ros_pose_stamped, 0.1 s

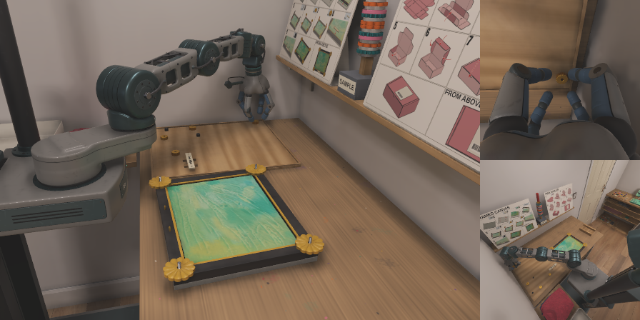R 637 472 48, 10 9 -99, 66 74 13, 48, tips 0 -33 157, 33 0 157, 0 34 157, -34 0 157. Base. Camera 256 -844 520, 21 87 -44, 97 -23 1
pose: {position: {x: 0.6369, y: 0.4723, z: 0.0482}, orientation: {x: 0.358, y: 0.931, z: 0.058, w: 0.029}}
gripper: {position: 0.0485}
thumb: {thumb_x: 0.0000, thumb_y: -0.0333, thumb_z: 0.1572}
index: {index_x: 0.0334, index_y: 0.0000, index_z: 0.1572}
middle: {middle_x: 0.0000, middle_y: 0.0342, middle_z: 0.1572}
ring: {ring_x: -0.0343, ring_y: 0.0000, ring_z: 0.1571}
base: {forward: 0.0000, left: 0.0000, turn_left: 0.000}

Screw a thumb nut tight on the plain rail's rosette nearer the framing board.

pose: {position: {x: 0.6378, y: 0.4716, z: 0.0322}, orientation: {x: 0.358, y: 0.931, z: 0.058, w: 0.029}}
gripper: {position: 0.0418}
thumb: {thumb_x: 0.0000, thumb_y: -0.0295, thumb_z: 0.1572}
index: {index_x: 0.0295, index_y: 0.0000, index_z: 0.1572}
middle: {middle_x: 0.0000, middle_y: 0.0303, middle_z: 0.1572}
ring: {ring_x: -0.0304, ring_y: 0.0000, ring_z: 0.1571}
